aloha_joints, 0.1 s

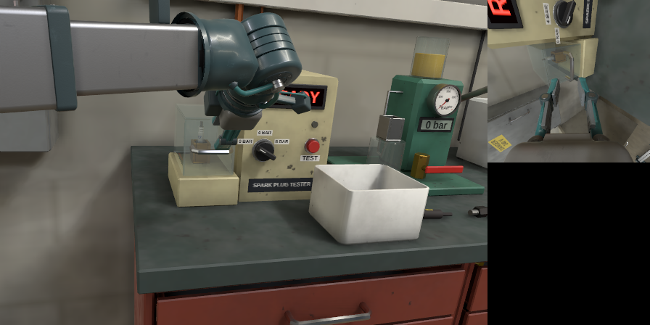R joints 70 93 101 101 52 -76 -166, 463 -620 170, 81 0 -59, -59 0 -81, 32. Torso joints 683. Camera -184 -465 320, 92 -28 -29, -27 -96 8
[1.218, 1.618, 0.101, 0.101, 0.904, -1.318, -2.893, 0.34, 0.683]

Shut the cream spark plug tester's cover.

[1.238, 1.643, 0.100, 0.099, 0.905, -1.351, -2.885, 0.34, 0.683]
